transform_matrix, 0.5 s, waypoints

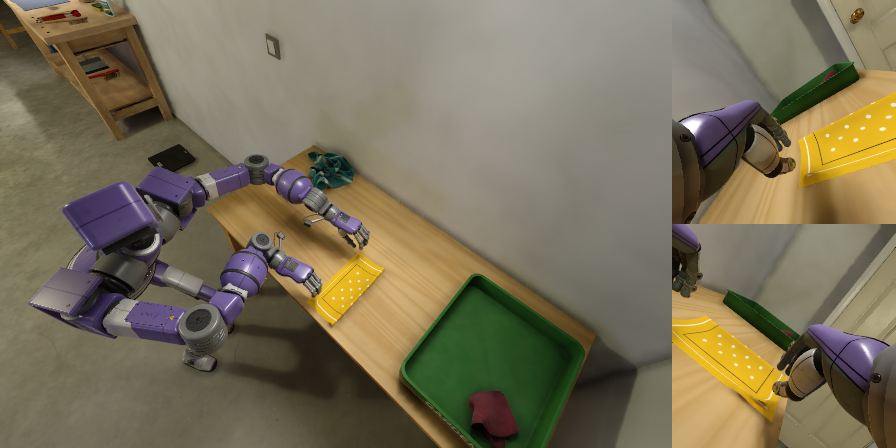R 607 73 875, 48 -14 -87, 83 -24 50, 19, tips 15 30 124, 21 64 126, 4 64 125, -13 64 121. L 712 273 873, 48 -14 -87, -83 24 -50, 19, tips 15 -30 124, 21 -63 126, 4 -63 125, -13 -64 122. Base. Camera 755 -344 1778, -12 60 -79, 97 24 3
right matrix: 0.273 0.833 0.481 0.607 0.962 -0.237 -0.135 0.073 0.001 0.500 -0.866 0.875; gripper: 0.019; thumb: 0.015 0.030 0.124; index: 0.021 0.064 0.126; middle: 0.004 0.064 0.125; ring: -0.013 0.064 0.121
left matrix: -0.281 -0.832 0.478 0.712 -0.960 0.243 -0.141 0.273 0.001 -0.499 -0.867 0.873; gripper: 0.019; thumb: 0.015 -0.030 0.124; index: 0.021 -0.063 0.126; middle: 0.004 -0.063 0.125; ring: -0.013 -0.064 0.122
base: 0.000 0.000 0.000

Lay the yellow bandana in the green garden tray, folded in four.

right matrix: -0.003 0.848 0.529 0.597 1.000 -0.001 0.006 0.021 0.006 0.529 -0.848 0.879; gripper: 0.064; thumb: 0.015 0.007 0.124; index: 0.021 0.087 0.126; middle: 0.004 0.086 0.125; ring: -0.013 0.087 0.121
left matrix: -0.264 -0.816 0.514 0.651 -0.965 0.224 -0.139 0.184 -0.002 -0.532 -0.847 0.879; gripper: 0.067; thumb: 0.015 -0.005 0.124; index: 0.021 -0.089 0.126; middle: 0.004 -0.088 0.125; ring: -0.013 -0.088 0.122
